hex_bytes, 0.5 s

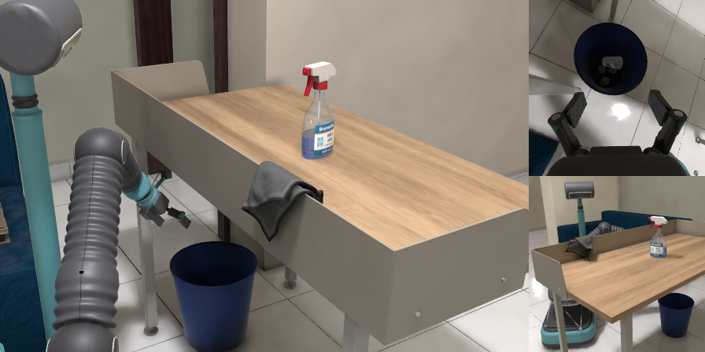R -252 859 1650, 47 80 36, 81 -23 -54, 96. Camera 1322, 0 39 92, 100 -1 0

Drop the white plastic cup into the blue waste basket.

done
